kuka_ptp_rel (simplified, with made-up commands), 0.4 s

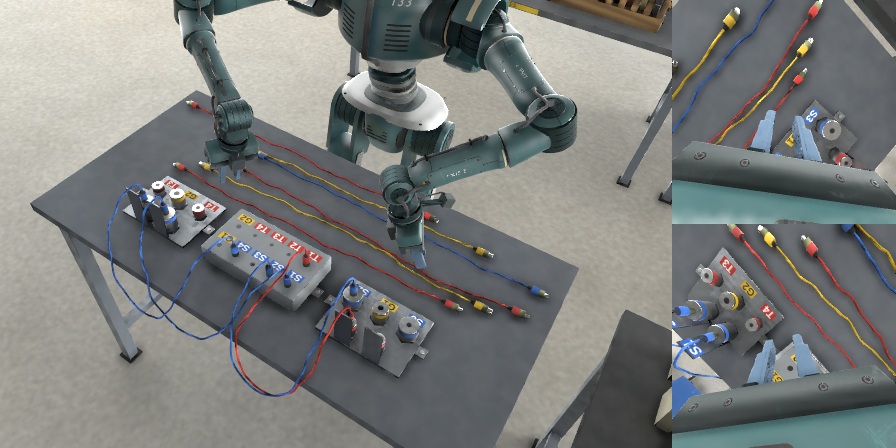R joints 91 25 -111 87 88 -84 2, 483 -159 145, -4 -25 -97, -87 48 -9, 26. L joints 89 51 -112 100 79 -87 -11, 430 326 130, -12 32 -94, 89 46 4, 26. Torso joints 493. Base. Camera 1171 571 1069, -57 -35 -74, -55 83 3

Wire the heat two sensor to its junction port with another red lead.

R: PTP_REL {A1 0.51, A2 4.34, A3 -10.40, A4 4.97, A5 -6.24, A6 -5.78, A7 -11.89}
L: PTP_REL {A1 -1.16, A2 -5.00, A3 -5.93, A4 -1.33, A5 -6.36, A6 -4.92, A7 -5.87}
SET_torso({t1 -1.1})
